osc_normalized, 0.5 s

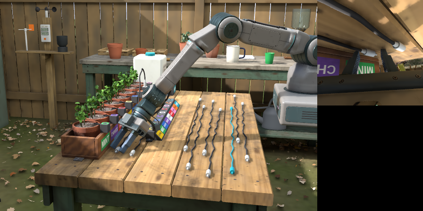R 717 397 17, 44 55 -71, -78 62 -1, 45. Base. Camera 325 1576 487, 20 -95 -25, -98 -21 1

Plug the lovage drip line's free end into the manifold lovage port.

[0.001, 0.002, -0.001, 0.000, 0.000, 0.000, 1.00, 0.000, 0.000, 0.000]
